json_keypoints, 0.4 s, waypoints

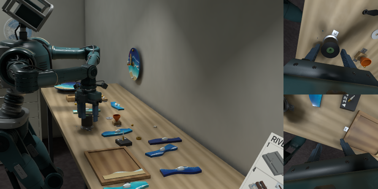R 365 -316 138, 1 0 -100, 77 -64 0, 60. L 340 -62 71, 0 0 -100, 89 46 0, 68. Base. Camera 443 -1934 667, 9 96 -25, 100 -9 2
{"right": {"points": [363.9, -316.5, 257.6, 333.9, -290.4, 137.4, 395.5, -341.8, 137.7]}, "left": {"points": [340.0, -61.7, 191.4, 379.0, -41.3, 71.4, 300.8, -82.2, 71.5]}, "base": [0.0, 0.0, 0.000]}

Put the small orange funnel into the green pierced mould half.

{"right": {"points": [395.0, -247.6, 250.8, 365.0, -221.6, 130.6, 426.6, -273.1, 130.9]}, "left": {"points": [337.3, -15.6, 252.4, 374.9, 7.9, 132.5, 300.2, -39.2, 132.4]}, "base": [0.0, 0.1, 0.000]}
